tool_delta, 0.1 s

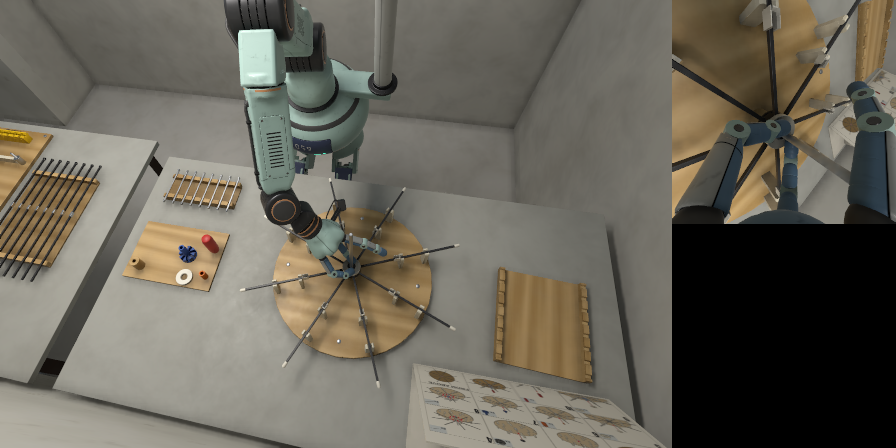R -2 847 351, 59 78 -21, 31 -46 -83, 56, tips 0 0 139, 71 41 147, -16 20 141. Base. Camera 929, -5 88 47, 100 5 0

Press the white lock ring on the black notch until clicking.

R500501504502501501509t500488508i499499500m495495503 B500500500
